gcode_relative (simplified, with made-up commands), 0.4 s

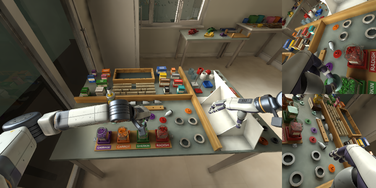R 400 -400 243, 0 0 -100, 71 71 0, 96, tips 15 -12 123, 21 106 124, 4 106 125, -13 107 122, -28 104 102. L 425 -25 173, 0 0 -100, -64 76 0, 1, tips 15 -36 124, 16 -60 125, 7 -45 63, -10 -42 57, -22 -41 51. Base. Camera 131 -4 698, 70 -3 -72, -4 -100 0

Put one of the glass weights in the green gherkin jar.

T2 G91 G1 X-0.7 Y-0.8 Z-5.5 A0.0 B0.0 C0.0 S0.0
